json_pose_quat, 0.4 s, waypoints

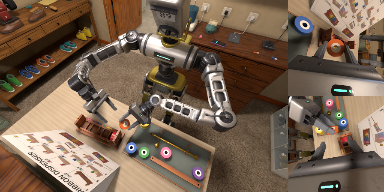R 478 -117 201, 1 62 -78, 100 0 2, 70. L 466 -38 145, 64 -51 -57, -4 -77 64, 55. Base. Camera 688 178 799, -53 -27 -81, -47 88 1
{"right": {"position": [0.478, -0.117, 0.201], "rotation": [0.226, -0.664, -0.672, -0.239], "gripper": 0.070}, "left": {"position": [0.466, -0.038, 0.145], "rotation": [0.326, 0.881, 0.098, 0.328], "gripper": 0.055}, "base": [0.000, 0.000, 0.000]}

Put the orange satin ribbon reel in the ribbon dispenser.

{"right": {"position": [0.470, -0.082, 0.170], "rotation": [0.269, -0.653, -0.654, -0.271]}, "left": {"position": [0.469, -0.062, 0.166], "rotation": [0.359, 0.866, 0.132, 0.321], "gripper": 0.046}}
